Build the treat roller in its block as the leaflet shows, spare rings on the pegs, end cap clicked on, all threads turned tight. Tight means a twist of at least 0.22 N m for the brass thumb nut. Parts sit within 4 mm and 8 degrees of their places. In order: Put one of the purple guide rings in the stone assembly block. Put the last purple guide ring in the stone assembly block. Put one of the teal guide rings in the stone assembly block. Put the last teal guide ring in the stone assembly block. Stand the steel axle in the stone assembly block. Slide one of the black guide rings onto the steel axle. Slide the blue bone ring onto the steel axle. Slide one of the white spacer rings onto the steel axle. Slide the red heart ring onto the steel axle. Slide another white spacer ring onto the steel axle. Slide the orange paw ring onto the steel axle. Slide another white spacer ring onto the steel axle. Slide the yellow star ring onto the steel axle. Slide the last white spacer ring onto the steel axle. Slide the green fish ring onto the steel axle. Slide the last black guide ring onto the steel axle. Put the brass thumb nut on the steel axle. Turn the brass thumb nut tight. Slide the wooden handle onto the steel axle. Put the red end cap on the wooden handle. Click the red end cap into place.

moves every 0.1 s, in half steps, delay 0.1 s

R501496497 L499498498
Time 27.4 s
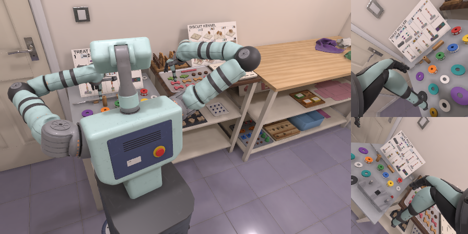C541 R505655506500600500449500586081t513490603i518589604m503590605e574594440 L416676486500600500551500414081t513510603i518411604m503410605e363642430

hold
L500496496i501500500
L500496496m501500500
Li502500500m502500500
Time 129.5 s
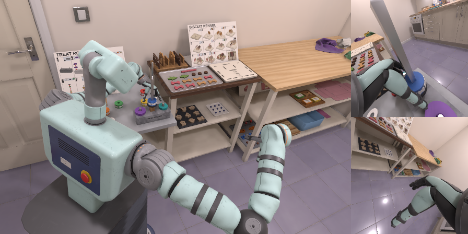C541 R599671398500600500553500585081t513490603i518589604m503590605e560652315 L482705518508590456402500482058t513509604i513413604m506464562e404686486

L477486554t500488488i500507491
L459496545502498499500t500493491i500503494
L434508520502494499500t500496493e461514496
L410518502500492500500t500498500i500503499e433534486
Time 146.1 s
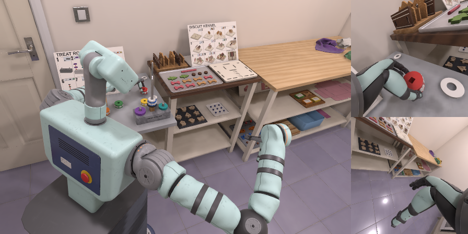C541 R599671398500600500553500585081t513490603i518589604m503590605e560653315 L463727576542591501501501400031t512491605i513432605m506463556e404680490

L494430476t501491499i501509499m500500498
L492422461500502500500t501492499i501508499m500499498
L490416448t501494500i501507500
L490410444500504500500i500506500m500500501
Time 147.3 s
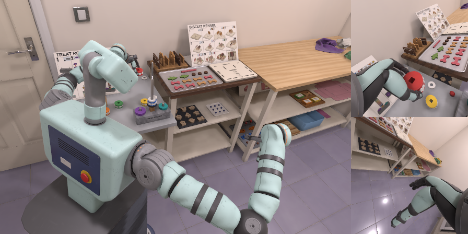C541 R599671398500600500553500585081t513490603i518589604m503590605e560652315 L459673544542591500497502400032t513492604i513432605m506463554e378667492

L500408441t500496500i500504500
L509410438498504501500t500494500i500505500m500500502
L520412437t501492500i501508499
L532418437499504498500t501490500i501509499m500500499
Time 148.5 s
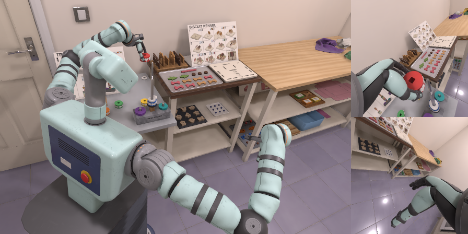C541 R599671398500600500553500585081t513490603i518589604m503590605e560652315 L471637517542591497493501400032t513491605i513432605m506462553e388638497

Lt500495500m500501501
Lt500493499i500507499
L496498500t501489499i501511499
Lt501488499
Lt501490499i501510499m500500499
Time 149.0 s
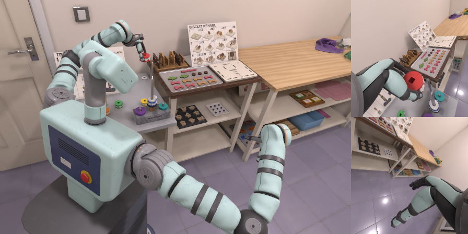C541 R599671398500600500553500585081t513490603i518589604m503590605e560652315 L471637517542591497493500400031t513491604i513432605m506463554e388638497

Lt500492499i500508499
Lt500493500i500507500
L499496498t500495500i500505500m500500501
L512498498t500496500i501504500m500500502
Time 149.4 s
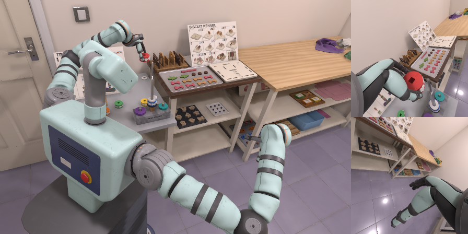C541 R599671398500600500553500585081t513490603i518589604m503590605e560652315 L471637517542591497493500400032t512492604i512432605m506463553e388638497

L526500497t500495500i501505500m500500503
L534498495t500491499i501508499m500500502e539510504
L536498494t501489499i501511499m500500499
L528498496t501488499
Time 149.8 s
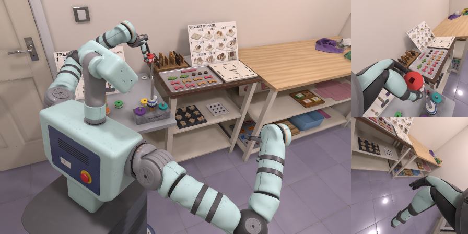C541 R599671398500600500553500585081t513490603i518589604m503590605e560652315 L478638517542591497493500400032t512491604i513432606m506463556e393638498

L515500499t501490500i501510499m500500498
L504506498t501492500i501508499
L497514499t500494500i500507500
L497522499i500506500
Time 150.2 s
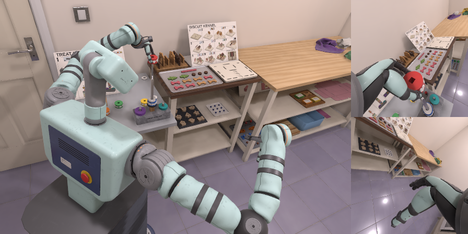C541 R599671398500600500553500585081t513490603i518589604m503590605e560652315 L481639517542591497493500400032t512492605i513432605m506463554e398639498

L497530499t500491499i500508499
L496542497t501489499i501511499
L497556499t501488499
L496564500t501490499i501510499m500499499
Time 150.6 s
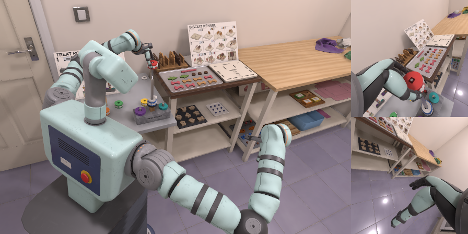C541 R599671398500600500553500585081t513490603i518589604m503590605e560652315 L481648517542591497493501400031t512491604i513432606m506463554e396644498

L496566500t501492499i501508499e491554496
L496556497t501493499i501507499
L496542497t501494500i500506500m500500501
L497532499t501495500i500505500m500501502
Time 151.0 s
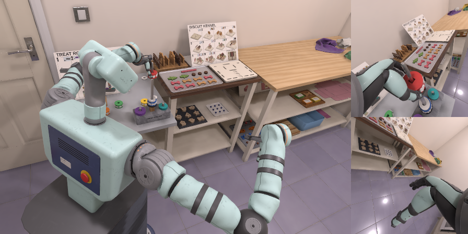C541 R599670398500600500553500585081t513490603i518589604m503590605e560652315 L481661517542591497493500400032t512491604i513432605m506462553e394654497

L497526499t501496500i500504500m500501503
L497532499t500494500i500506499
L497542499t500492500i500508499m500500501
L497556499t500491499i501509499m500500499
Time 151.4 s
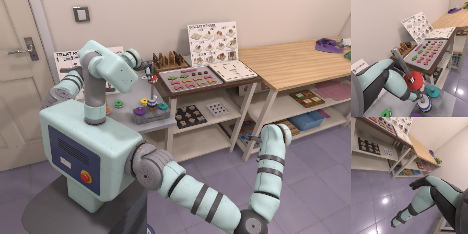C541 R599671398500600500553500585081t513490603i518589604m503590605e560652315 L481669517542591497493500400032t513492604i512432605m506463556e392659497

L497566499t500491500m500500498
L497572499t500492500i501507500
L497572499t500494500i500506500
L496564497
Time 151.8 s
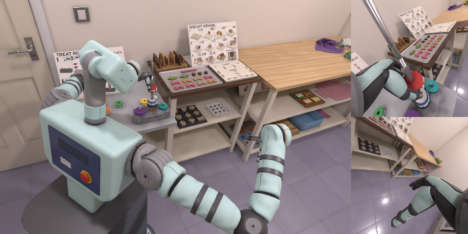C541 R599671398500600500553500585081t513490603i518589604m503590605e560652315 L481685517542591497493500400032t512491605i513432605m506463554e390668494

L496554497t501491499i501510499
L497540499t501489499i501512499
L497528499
L497512499t501490499i501510499m500499499
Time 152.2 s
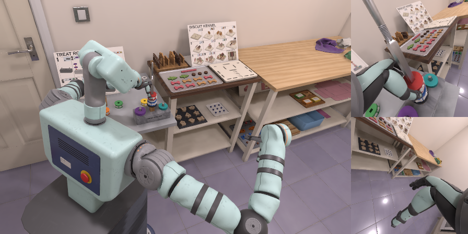C541 R599671398500600500553500585081t513490603i518589604m503590605e560652315 L481696517542591497493500400031t512491604i513432605m506463554e388675492

L497502499t501492499i501508499
Lt501494500i501507500
Lt500495500i500506500m500500501
Li500505500
Lt500497500i500501500m500501502
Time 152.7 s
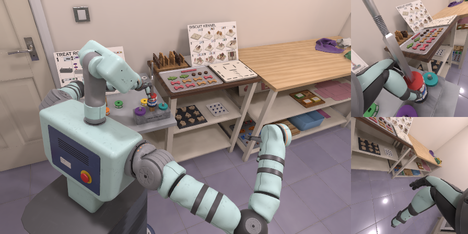C541 R599671398500600500553500585081t513490603i518589604m503590605e560652315 L481698517542591497493500400032t513492604i513432606m506462553e388676491

Lt500504501i500493501m500501503
Lt500513500i500487500m500500505
Lt500516499i500482498m500500505
Lt501512499m500500505
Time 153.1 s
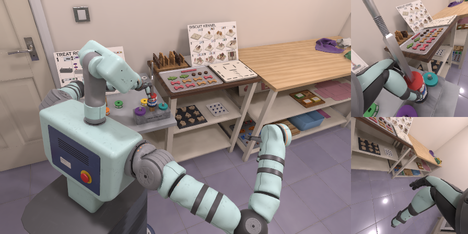C541 R599671398500600500553500585081t513490603i518589604m503590605e560652315 L481697517542591497493500400039t512496605i512425606m506463556e388676491

Lt500509498i500491498m500501504
hold
Lt500503499
L495496498t500494501i500503501
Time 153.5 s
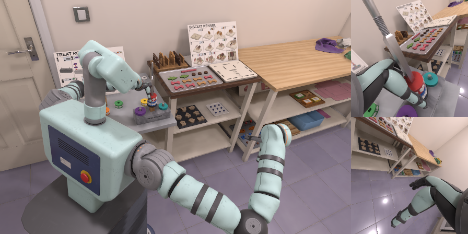C541 R599671398500600500553500585081t513490603i518589604m503590605e560652315 L481697517542591497493500400060t513509604i512411604m506464562e388676491

L479488500t500490498i500508501
L461482503t500486494i500512495
L446484509t500487488i500512491
L437490518499498498500t500493492i501508489
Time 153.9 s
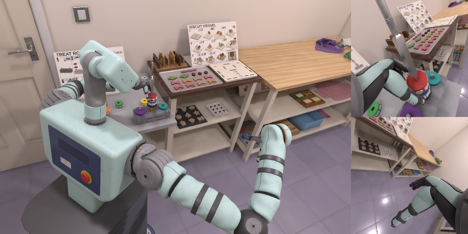C541 R599671398500600500553500585081t513490603i518589604m503590605e560652315 L477696517542591498493501400046t513500602i512419606m506464562e384675491

L440506540499494498500t500496493i500501493
L447522561500492500500i500501496
L451532577502492499500t500495498i500505500m500500499
L456536586502490499500t500500499i500502498m500499500
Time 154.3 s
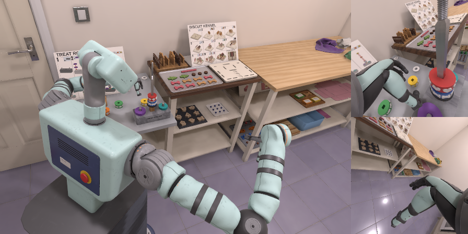C541 R599670398500600500553500585081t513490603i518589604m503590605e560652315 L465697525543590499496500400034t513492593i513427595m506464562e373673488

L469540590502488499500t500496500i501505499
L490544590501486497500t500492499i501509497m500500498
L520546582501486497500t500502500i500499498m500500501
L549544573502486499500t500504500
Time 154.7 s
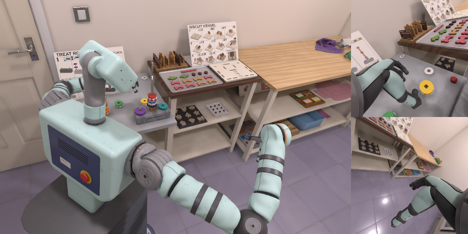C541 R599670398500600500553500585081t513490603i518589604m503590605e560652315 L458707545544590502505500400027t513488592i513433594m506463562e373675487

L572542561502488499500
L583540548504488498500
L581544540504490498500
L570550532502492499500
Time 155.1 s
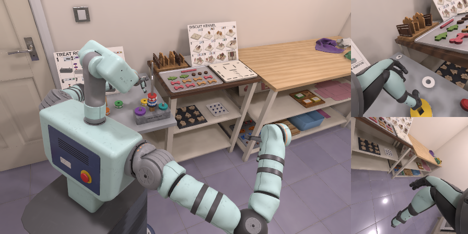C541 R599671398500600500553500585081t513490603i518589604m503590605e560652315 L472717560545589506514500401032t513492592i513430592m506463563e394680490

L544550517502494499500
L521546505
L506526499
hold
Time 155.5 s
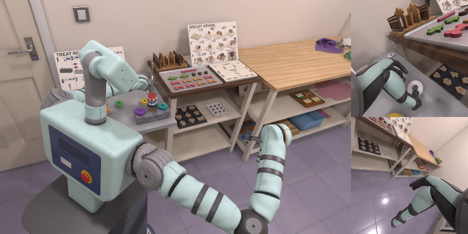C541 R599671398500600500553500585081t513490603i518589604m503590605e560652315 L482729565545589508518500402033t513492592i513430592m506463563e411681488

hold
hold
hold
hold
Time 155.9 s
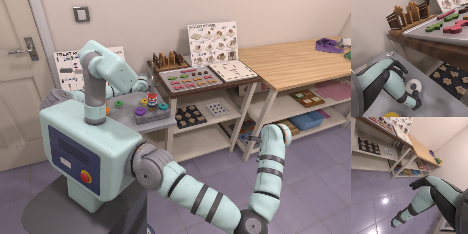C541 R599671398500600500553500585081t513490603i518589604m503590605e560652315 L482730565545589509518501402033t513492592i513430592m506463563e412681488

L497514499
L499532498500498500500
L499534498
L499528498
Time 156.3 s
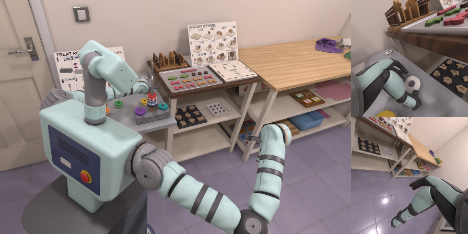C541 R599671398500600500553500585081t513490603i518589604m503590605e560652315 L483734565545589509518501402033t513492592i513430592m506463563e414682487

L497514499
hold
hold
hold
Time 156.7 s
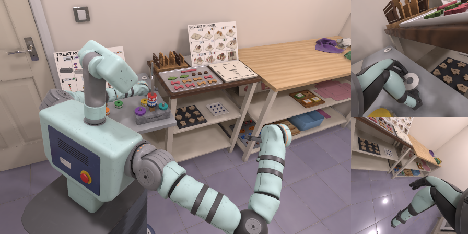C541 R599671398500600500553500585081t513490603i518589604m503590605e560652315 L483737565545589509519501402033t514492591i513430592m506463563e416682486

Lt499497499i500503499
Lt499495499i500505499
hold
Lt500495500i501505500
Li500502500
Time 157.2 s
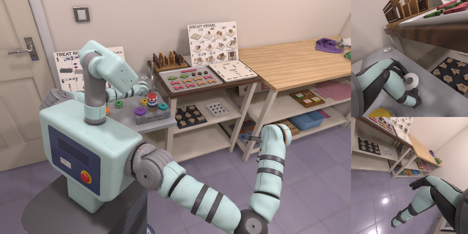C541 R599671398500600500553500585081t513490603i518589604m503590605e560652315 L483737565545589509519501402027t514488591i513434591m506463563e417682486

Lt499498500m500500499
Lt499498499i500502499m500500497
Lt499497499i500503499
Lm500500497
L496486497m500500497
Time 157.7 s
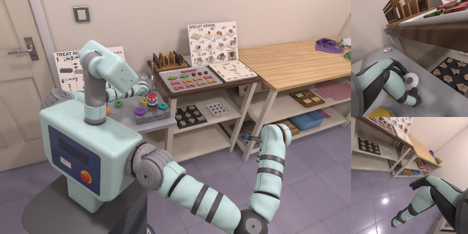C541 R599671398500600500553500585081t513490603i518589604m503590605e560652315 L483738565544589509519501402026t514487590i513435591m506463560e417682486

L496472497
L496452497
L494436497502502499500e473484517
L489426488502506499500
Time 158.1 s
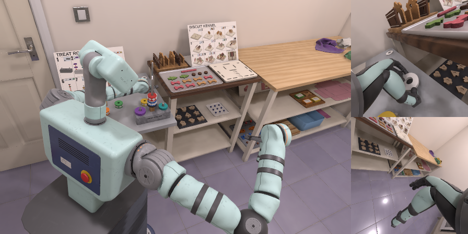C541 R599671398500600500553500585081t513490603i518589604m503590605e560652315 L483730565545589509519501402025t513487590i513434591m506463558e413682487

L481420478500510500500
L473410471498512501500
L468400467500516500500
L467398465500518500500e441468517
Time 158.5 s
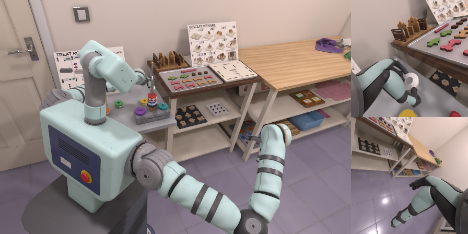C541 R599671398500600500553500585081t513490603i518589604m503590605e560652315 L479712560545589507511502401025t513487590i513434591m506463558e402678490

L468398463497516499500e447460515
L468396463497516499500
L469396464500518500500
L473396460500518500500
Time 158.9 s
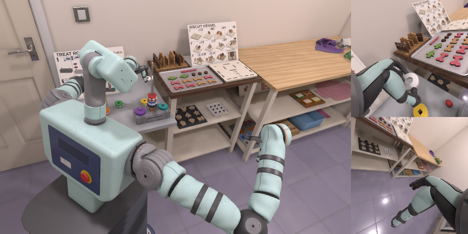C541 R599671398500600500553500585081t513490603i518589604m503590605e560652315 L472690552545589501499502400025t513486590i513434591m506463558e389671493

L479396454497518499500
L487400448497518499500
L494402444498518501500
L502404437498518501500
